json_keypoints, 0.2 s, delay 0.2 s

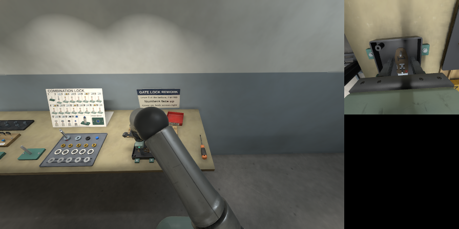R 507 349 18, 0 0 -100, 100 4 0, 48. Camera 17 151 750, 76 1 -65, 1 -100 0
{"arm": {"points": [507.8, 349.4, 137.9, 473.6, 347.4, 18.0, 541.4, 350.2, 17.8]}}

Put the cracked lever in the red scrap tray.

{"arm": {"points": [507.8, 349.5, 140.4, 497.4, 348.5, 20.4, 517.4, 349.3, 20.4]}}
